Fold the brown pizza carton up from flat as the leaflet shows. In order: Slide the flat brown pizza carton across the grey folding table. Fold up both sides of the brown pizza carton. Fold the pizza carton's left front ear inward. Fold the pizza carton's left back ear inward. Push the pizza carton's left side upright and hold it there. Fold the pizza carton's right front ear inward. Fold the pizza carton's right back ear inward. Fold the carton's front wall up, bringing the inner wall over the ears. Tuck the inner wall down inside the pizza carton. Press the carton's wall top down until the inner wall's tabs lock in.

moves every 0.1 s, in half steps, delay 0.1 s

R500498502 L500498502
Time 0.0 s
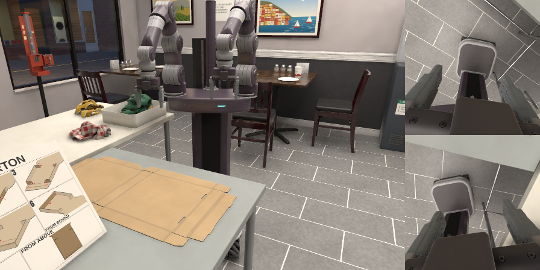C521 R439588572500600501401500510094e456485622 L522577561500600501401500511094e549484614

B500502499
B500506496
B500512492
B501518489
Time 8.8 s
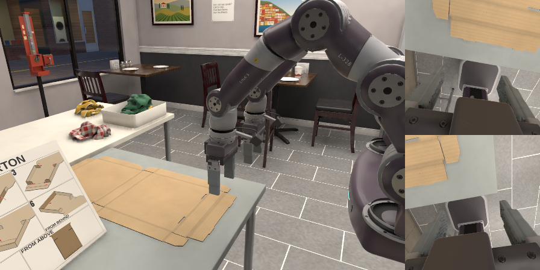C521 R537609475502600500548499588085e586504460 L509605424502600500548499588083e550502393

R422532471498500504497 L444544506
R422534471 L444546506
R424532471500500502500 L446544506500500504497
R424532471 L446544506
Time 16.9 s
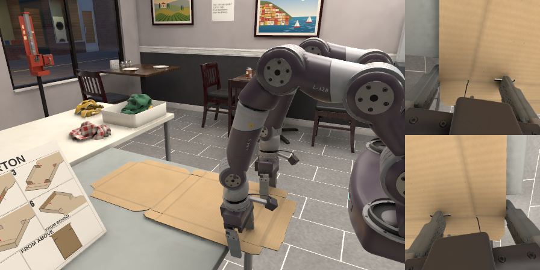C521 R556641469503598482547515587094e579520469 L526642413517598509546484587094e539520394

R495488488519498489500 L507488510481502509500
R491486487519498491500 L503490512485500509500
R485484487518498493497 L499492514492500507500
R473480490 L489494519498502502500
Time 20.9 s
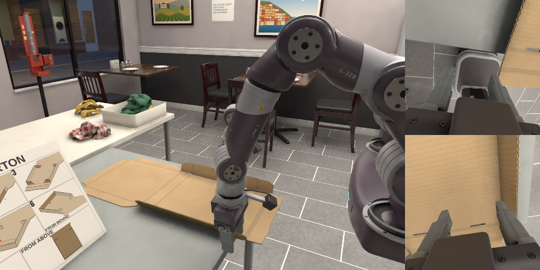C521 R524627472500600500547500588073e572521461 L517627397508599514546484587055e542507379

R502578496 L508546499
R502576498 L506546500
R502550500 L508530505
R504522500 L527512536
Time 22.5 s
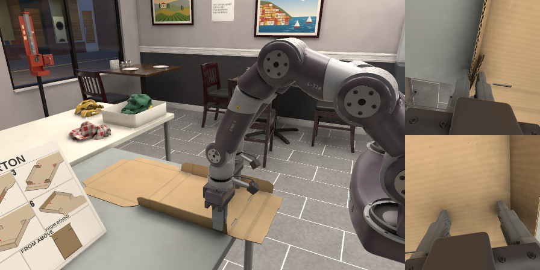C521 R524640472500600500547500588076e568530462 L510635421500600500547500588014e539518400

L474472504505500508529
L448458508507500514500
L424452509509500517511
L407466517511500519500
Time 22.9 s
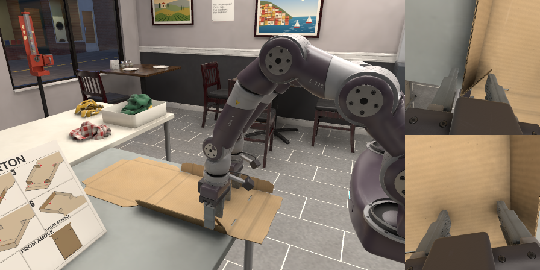C521 R524640472500600500547500588076e568530462 L504630422494600503547500588046e540515398

L401488523512500521500
L400498525510500521500
L402498525510500521500
L402498527512500523500
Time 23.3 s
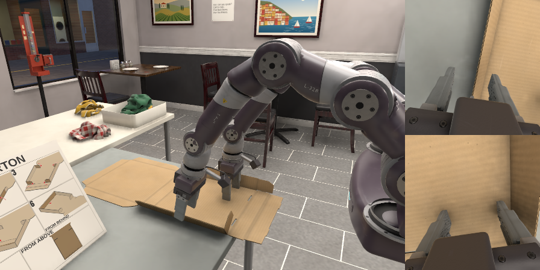C521 R524640472500600500547500588076e568530462 L483626426480597511547500588056e535519396

L402500527512500523500
L400500527512500523500
L400500525512500521500
L400498525512500521500
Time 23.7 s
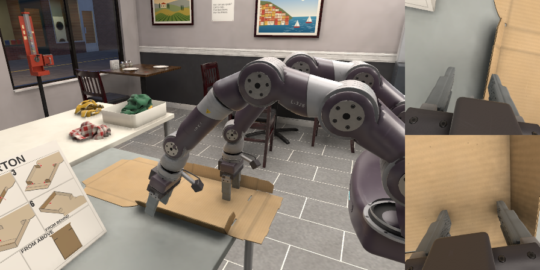C521 R524640472500600500547500588076e568530461 L461626432466592519547500588056e529528396

L406504527512500521500
L424532527507498516500
L448556530
L488544553
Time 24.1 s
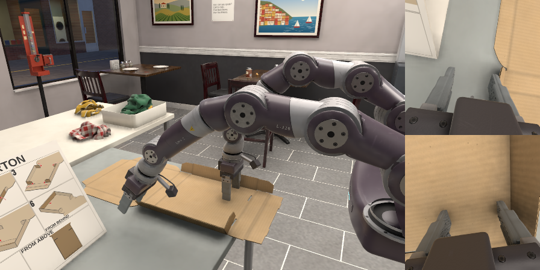C521 R524640472500600500547500588076e568530461 L440630438454585524547500588056e521550398

L527516574
L553502566
L565508541
L571508509498502496500
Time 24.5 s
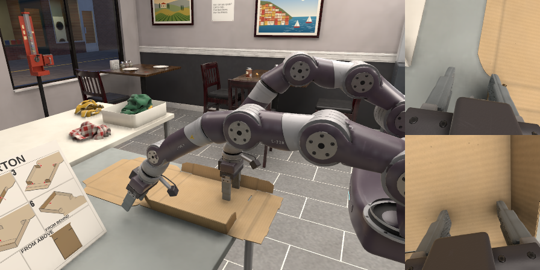C521 R524640472500600500547500588076e568530461 L444633450453585525546500589056e524552403

L573506485495502492500
L564504473495502490500
L546502475495500490479
L525502486495500492500
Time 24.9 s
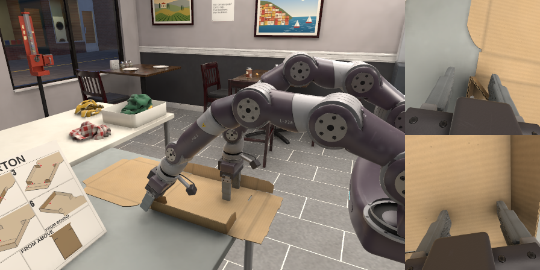C521 R524640472500600500547500588076e568530461 L458634448456587524547500588056e528540405

L512500499496500494460
L506500502498500496478
L508504497498500496500
L517500489495500490503
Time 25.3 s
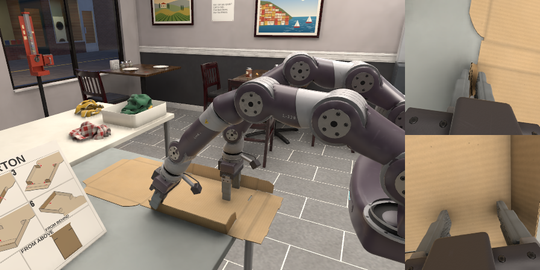C521 R524640472500600500547500588076e568530461 L461633447460589522547500588014e529538404

L529498480491500485540
L543500479488500479540
L553504480486500475540
L565510479486500471538
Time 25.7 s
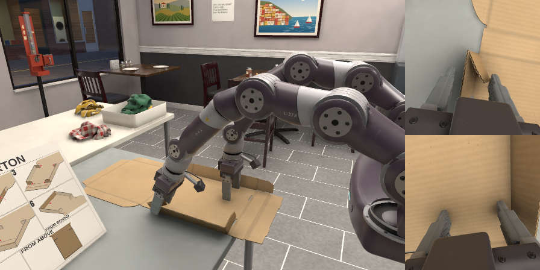C521 R524640472500600500547500588076e568530461 L467634443469593517547500588056e530536404

L571512479488500471500
L571514477490500471500
L569516477492500471500
L563516481492500474500
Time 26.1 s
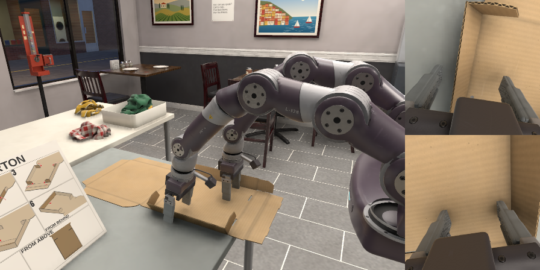C521 R524640472500600500547500588076e568530461 L481636439489599509547498588094e531533404

L553512490493502482500
L544508505495502490500
L536504522
L526502526498500500500
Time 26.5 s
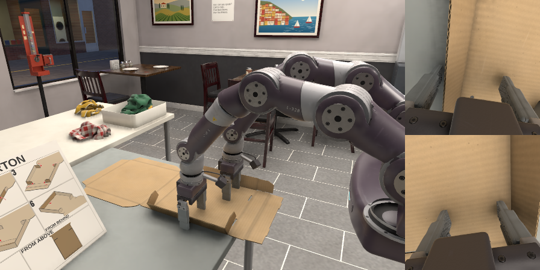C521 R524640472500600500547500588076e568530461 L492639437502600504547496588094e532533405

L520506523494500502500
L513510515490500505500
R504514500 L507512510488500507500
R504504500 L502510504488500505500
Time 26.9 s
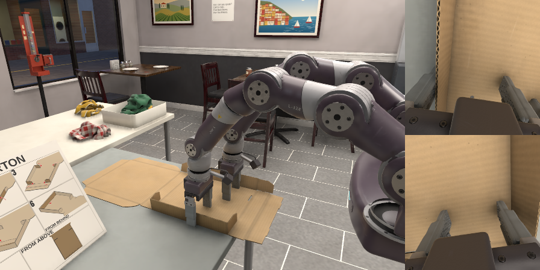C521 R524640472500600500547500588076e568530461 L496640441500600500547500588094e535534409

R506490502500500500497 L500510502492500505500
R510456505
R519424509498500502491
R543422513492500505500
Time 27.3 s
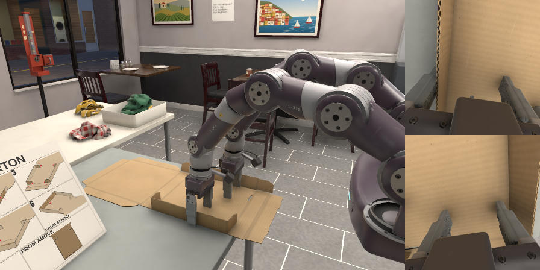C521 R525637472500600500547500588073e569527461 L496640441498600496547505588094e536534411

R569440517490500505496
R586466524490500505500
R594488529490500503497
R597502535490500503500
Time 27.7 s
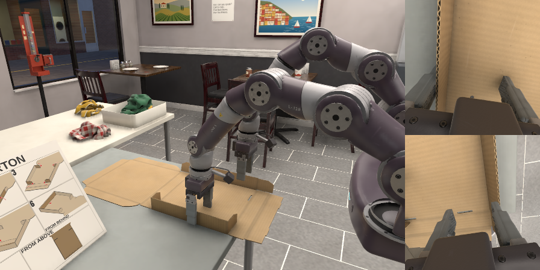C521 R537624475496600494547507588059e581512465 L496640441498600496547505588094e536534411

R597508537490500503500
R597512539492500503500e539484545 Le500512506
R591514538494500502500
R558510524
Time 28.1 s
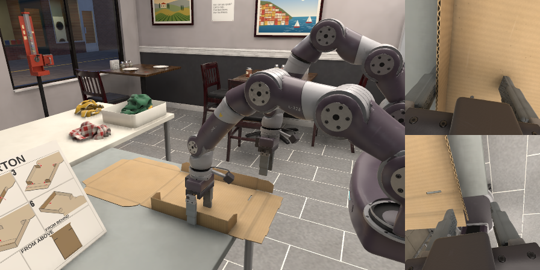C521 R558625483493599487547514587056e591507473 L496640441498600496547505588094e536534411

R523504508
hold
hold
hold
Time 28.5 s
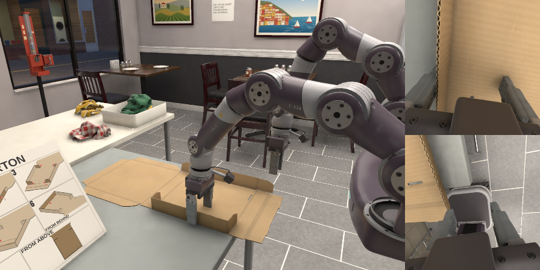C521 R565627486492599486547516587056e594507477 L496640442498600496547505588094e536534411

R504524504 L502512498
R506548506 L502514498
R504546506
R500530496
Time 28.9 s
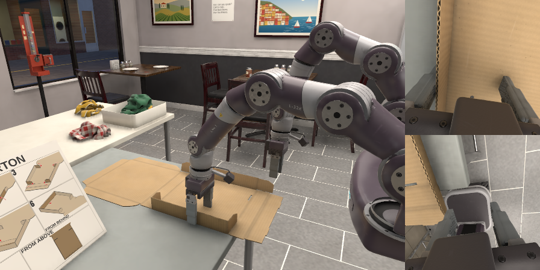C521 R565632487493599486547516587056e592511479 L496640442498600496547505588094e536534411

R483514463
R465504434
R450498441
R437498466
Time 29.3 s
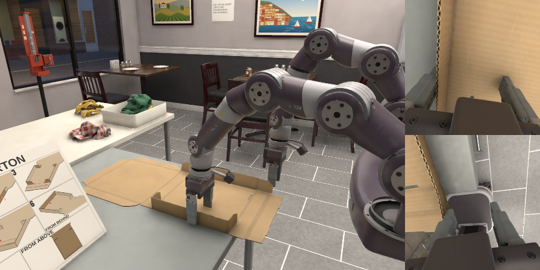C521 R561636478493599487547515587056e586514473 L496640442498600496547504588094e536534411

R428496497506500498500
R427496517512500493497
R442494524514500493500
R460494523514500495482
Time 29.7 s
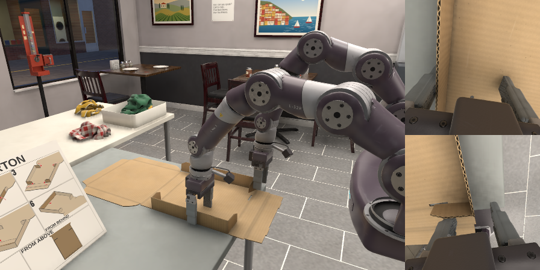C521 R548636478496599491547510588053e579516471 L496640442498600496547504588094e536534411

R477494512514500495500
R490498501510500497478
R496498498
R496498502502500500503
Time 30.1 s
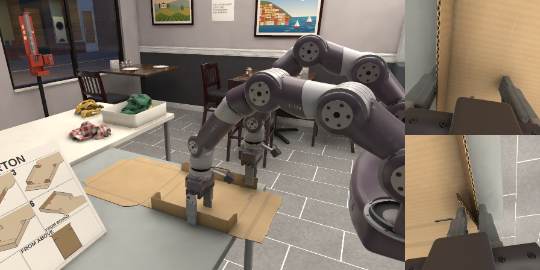C521 R542635480500600500547500588013e576518468 L496640442498600496547504588094e536534411

R491486511502500502500
R481472519503500508530
R465458541507500514500
R450454558509500517511
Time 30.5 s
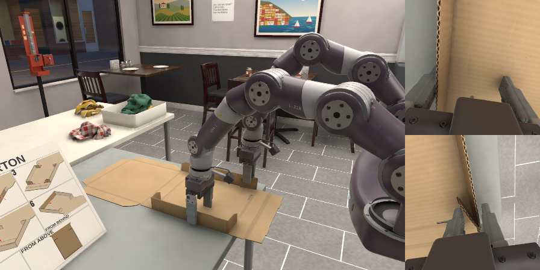C521 R538631483496600502547500588046e578515469 L496640442498600496547504588094e536534411

R437470567511500519500
R427488569512500521500
R423498570512500521500
R421500570512500521500
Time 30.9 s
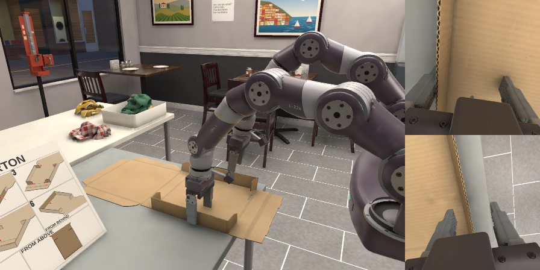C521 R526626496484598509547500588056e578517472 L496640442498600497547504588094e536534411

R423500568512500523500
R423498568512500523500
R423500568512500523500 L502514496494498502500
R421500570514500523500
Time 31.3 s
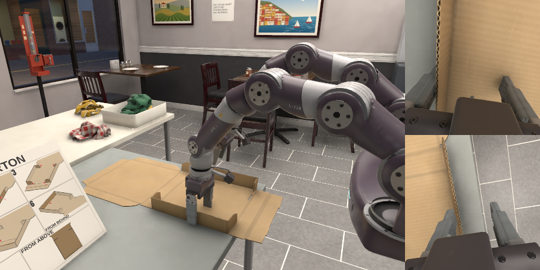C521 R507626512467593517547500588056e573529479 L496640442498600497547504588094e536534411

R421500570514500521500
R424504566512500521500
R433532551
R444556528
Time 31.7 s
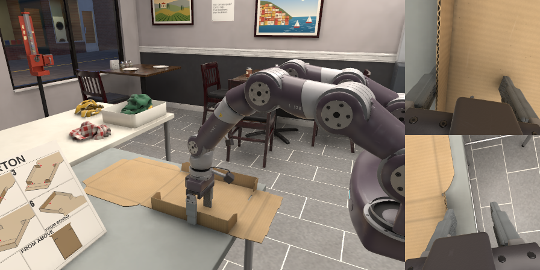C521 R491627527455586524547500588056e569546484 L497640442498600496547504588094e536534411

R450544479
R455516437502500504500
R474502422
R503506426500500500500
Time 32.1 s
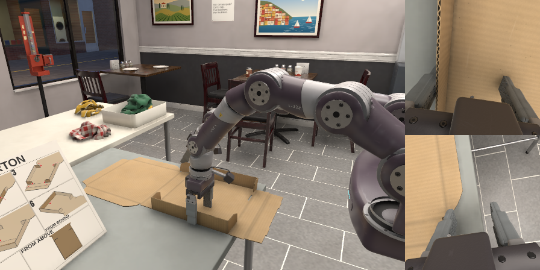C521 R481633523453585525547500588056e566557481 L497640442498600496547504588093e536534411

R534504439498500496500
R553500450495500492497
R556502466495500490500
R547502481495500490481
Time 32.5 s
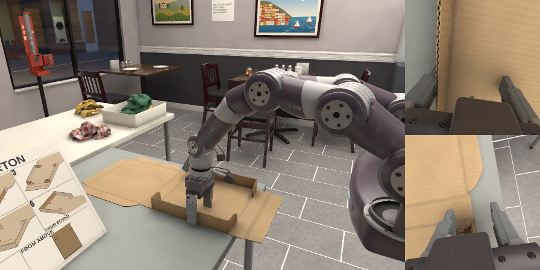C521 R488634509456586524547500588053e566542474 L497640442498600496547504588094e536534411

R525500488495500492500
R507500491498500494479
R502500494
R506500498498500498504
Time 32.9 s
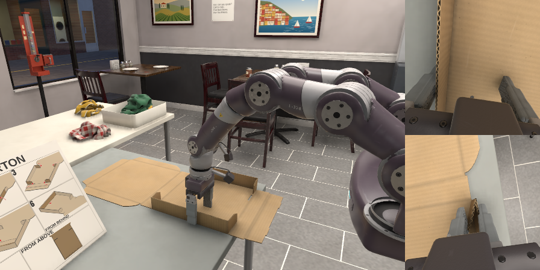C521 R493634506459589522547500588013e567539474 L497640442498600496547504588094e536534411

R518496495495500492500
R531490490491500485540
R549470478489500481538
R562454472491500483524
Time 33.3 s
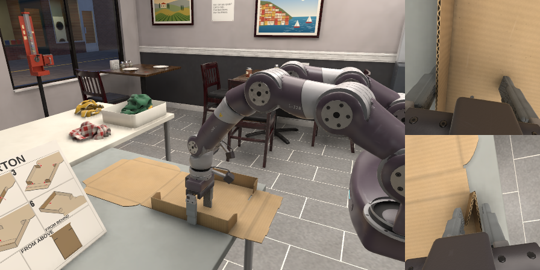C521 R496633505465592519547500588047e567537474 L497640442498600496547504588094e536534411

R572458463491500485500
R579472456491500485508
R587482450489500487500
R590484445487500487507
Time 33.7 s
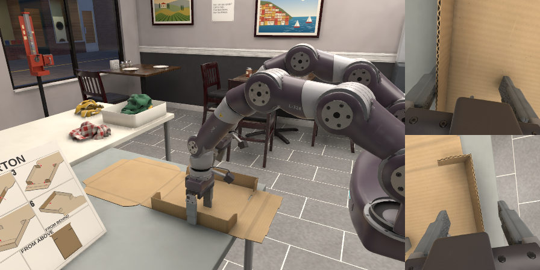C521 R513625496476596512547501588079e575520470 L497640442498600496547504588094e536534411

R594488443485498489500
R596490443485498491506
R596494443485500493500
R594496443488500495500
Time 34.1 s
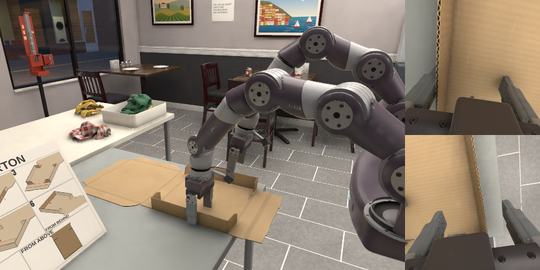C521 R530622485482598503547506588092e582511468 L497640442498600496547504588094e536534411

R592498445490500497500
R594502445490500499500
R594508445490498499500
R594514447492498501500
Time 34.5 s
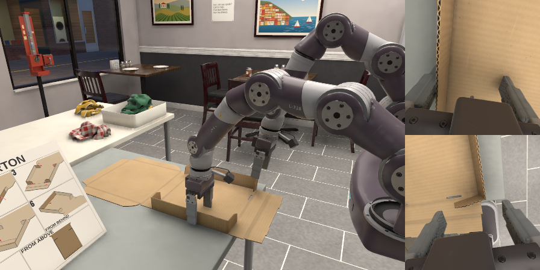C521 R553622472483598495547512588092e593503463 L497640442498600496547504588094e536535411

R589520452492500501500
R579526456494500500500
R556534470496500500500
R531544484498500500500
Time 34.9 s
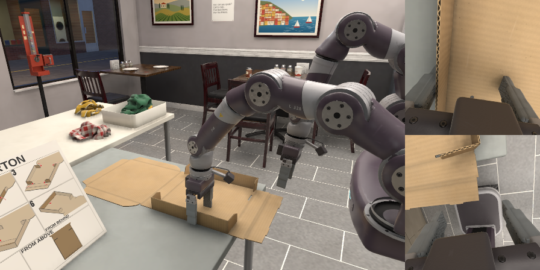C521 R569626463482598491546516587092e603505459 L497640442498600496547504588094e536535411

R516560493500500502500
R510570495502500506500
R506546498
R502514500
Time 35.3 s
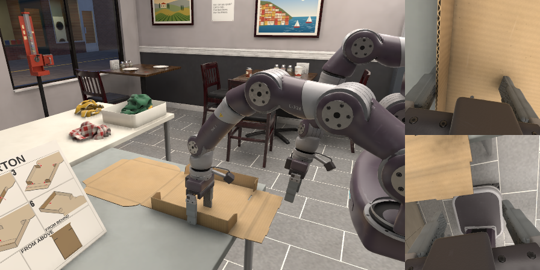C521 R574638461480598491546517587092e608517457 L497640442498600496547504588094e536534411

hold
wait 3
R498500500
R496500500
hold
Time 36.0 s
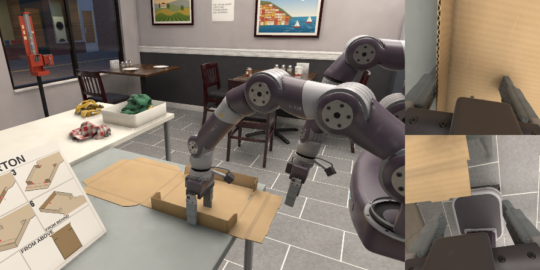C521 R574640460480598491546517587092e609519457 L497640442498600496547504588094e536535411

hold
hold
R498520502e484514505 L502514496492500503500
R496538502 L502514496490500505500
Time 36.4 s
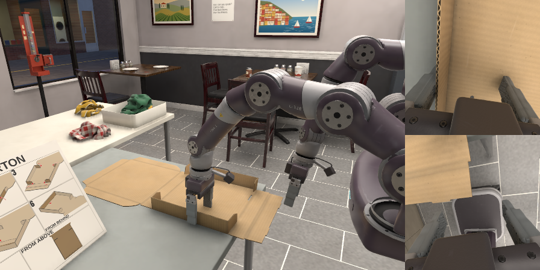C521 R573642461480598491546517587092e607520457 L497640442498600496547505588094e536535411

R492540505 L504516496488500505500
R492530507 L504516496488500507500
R490514507e486514507
R490498505e484496507 Le503514510
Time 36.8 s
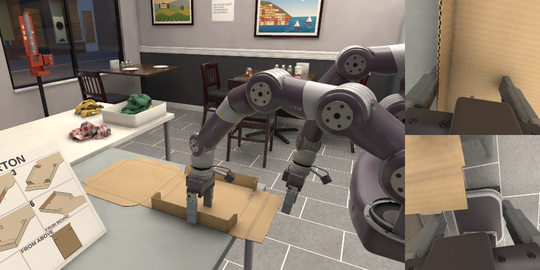C521 R572648462480598491546517587092e604526459 L497639442496600494547508588094e536535412

R492484505e488482505 Le503518508
R494474504
R492466505498500500500
R488462507496502502500
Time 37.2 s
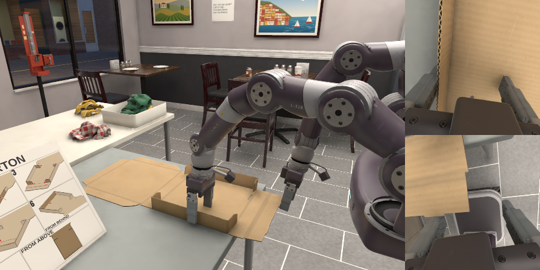C521 R571644462480598491545517587092e602523460 L497639442496600493547508588093e537535412

R485460509494502504500
R481460509492502505500
R477460514488502505500
R471460516484502505500
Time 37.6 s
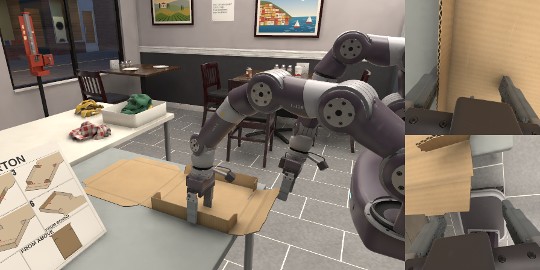C521 R568636463478597486545523586092e602516462 L497639442496600494547508588094e537535412

R467462520482500505500
R464466525480500505500
R462470527480500503500
R460474527482500501500
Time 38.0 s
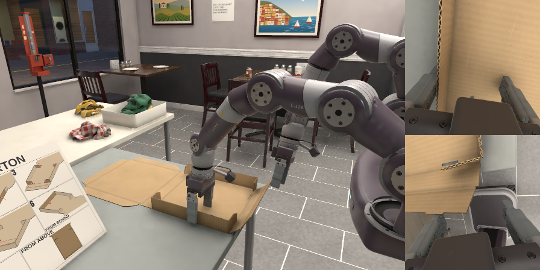C521 R562629467475593472543536583092e600511468 L497639442495600494547508588094e537535412

R460482525486500499500
R464488523490498497500
R466494523494498494500
R467496520496498494500
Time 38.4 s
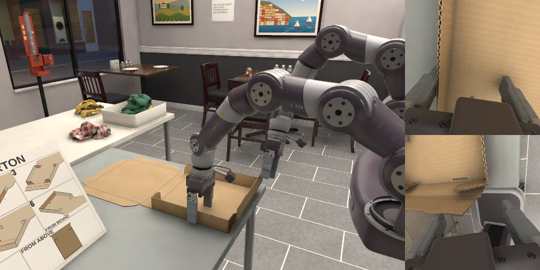C521 R554625472477590463541544580092e596512474 L497639442495600494547508588094e537535412

R467498518498500496500
R469500516500500498500
R469502514
R471504514
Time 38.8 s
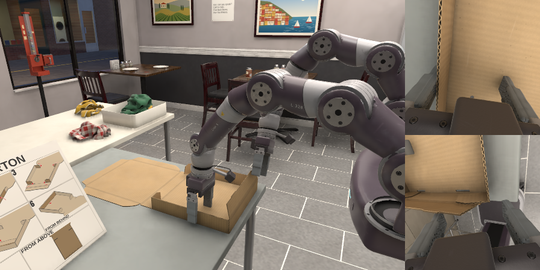C521 R547625476480590461542544580092e591515477 L497639442496600494547508588094e537535412

R469506516
R469508518
R473508516
R477510510
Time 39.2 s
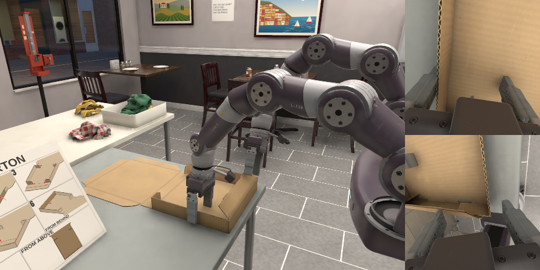C521 R541626479480590461541544580092e588518479 L497639442495600494547508588094e537535412

R478508504
R479506493
R480506477502502498500
R479506463504502498500
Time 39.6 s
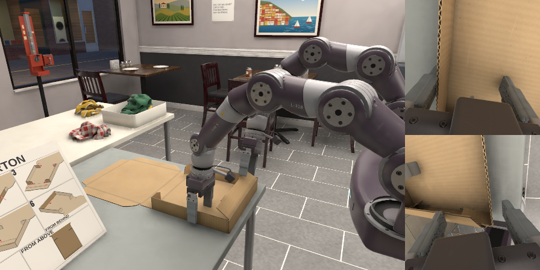C521 R537627479479590461542544580092e585521479 L497639442495600494547508588094e537535412

R481506459506500498500
R485506463506500496500
R490506475508500495500
R495506484510500495500
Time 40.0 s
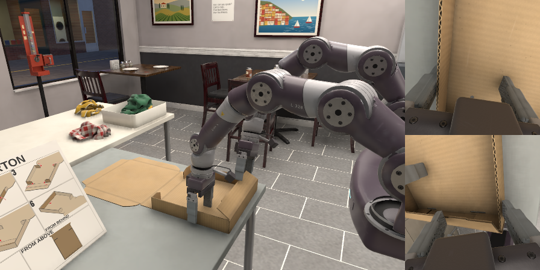C521 R533627473481592465543539581093e582520474 L497639442496600493547508588093e537535412

R495508488512500493500
R495510490512498493500
R493514492512498493500
R493520492514498493500
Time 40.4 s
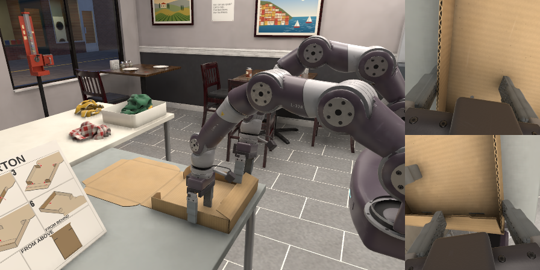C521 R533628473485595473545531584093e581519471 L497639442496600493547508588093e537535412

R494524494512498493500
R497526492510498495500
R497526492508500497500
R499524492508500497500
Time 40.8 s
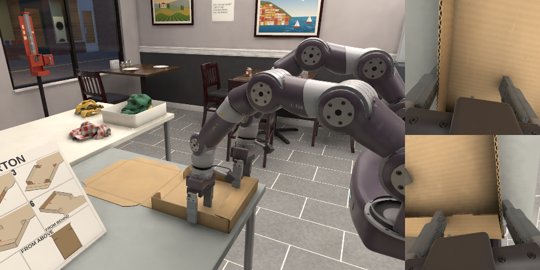C521 R532631473491598482546520587092e578521468 L497639442495600493547508588093e537535412

R499522492
hold
hold
hold
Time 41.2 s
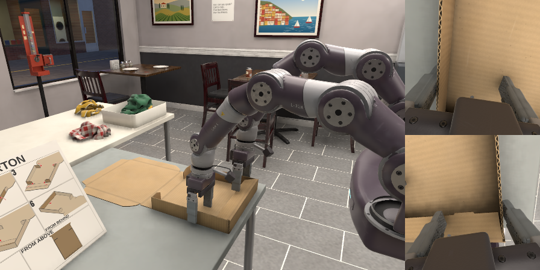C521 R532633473492599485546517587092e577522467 L497639442495600493547508588093e537535412

hold
L503502490
L501482486
L499458484494502500500
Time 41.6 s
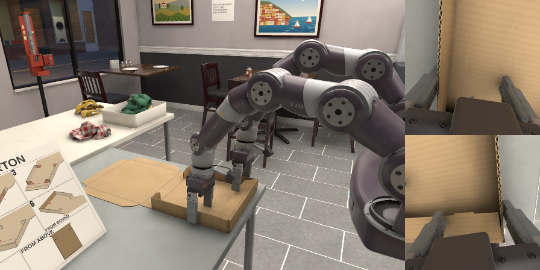C521 R531634473492598485546517587093e577522467 L497638441496600492547509588094e537533411

L497436486500506500500
L505434490504518496500
L514442497508528493497
L518462499508534493500
